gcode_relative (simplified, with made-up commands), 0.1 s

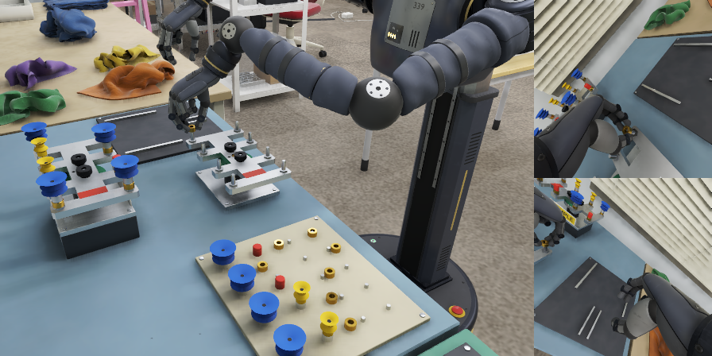R 536 -349 183, 0 0 -100, 100 0 0, 37, tips 15 21 124, 24 72 125, 6 73 125, -10 40 66, -21 39 59. L 610 -113 108, 0 0 -100, -94 34 0, 10, tips 15 -33 125, 24 -58 125, 6 -58 126, -10 -43 56, -22 -42 51. Base. Camera 934 791 547, -42 -74 -52, -87 49 1

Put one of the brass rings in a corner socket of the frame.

T1 G91 G1 X0.0 Y0.0 Z0.0 A0.0 B0.0 C0.0 S36.8
T2 G91 G1 X0.3 Y-0.7 Z-2.4 A0.0 B0.0 C0.0 S0.0
